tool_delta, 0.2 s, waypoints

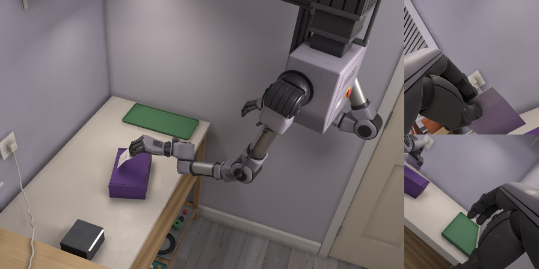R 311 1177 1555, -52 85 8, -84 -53 11, 72, tips 15 3 125, 24 90 126, 5 91 126, -15 91 122, -37 90 109. L -203 1205 1330, -82 57 2, 58 82 2, 0, tips 15 -38 124, 21 -50 125, 5 -51 125, -11 -47 121, -28 -48 109. Base. Camera 1380, 5 64 77, 100 -7 0

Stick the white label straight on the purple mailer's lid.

R499503502500500500499t500500500i500500500m500500500r500499500l500500500 L498499501500499499500t501495499i499504499m500501500r500500500l500500500 B500500499
